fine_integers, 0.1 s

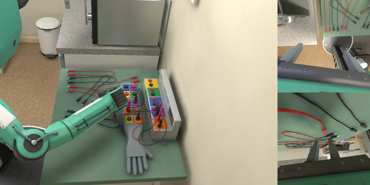R 513 32 61, -52 49 -70, -68 -74 -1, 25. L 321 329 411, 0 0 -100, 0 -100 0, 110. Camera 731 -821 931, -2 74 -67, 99 12 10
51331,3230,6115,-24712,9552,10400,2454,32078,32860,41135,31394,4,-28,11000

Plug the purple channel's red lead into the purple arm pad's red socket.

51018,3492,5850,-24769,9535,10335,2454,32045,32847,41140,31395,7,-39,11000
